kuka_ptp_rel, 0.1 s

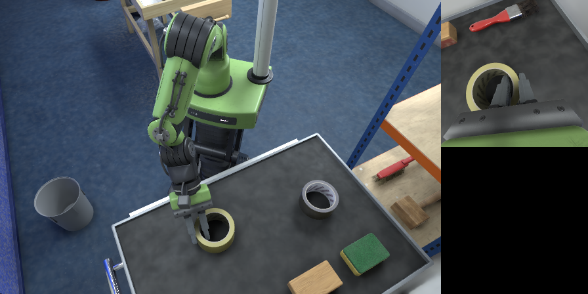R joints -17 49 -20 113 -34 -19 153, 513 143 36, 54 39 -75, 58 -82 -1, 21. Torso joints 324. Camera 744 287 782, -55 -20 -81, -31 95 -2

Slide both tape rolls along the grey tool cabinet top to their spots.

PTP_REL {A1 1.23, A2 0.40, A3 -0.31, A4 -1.40, A5 0.39, A6 0.70, A7 1.13}
GRIP(0.1)
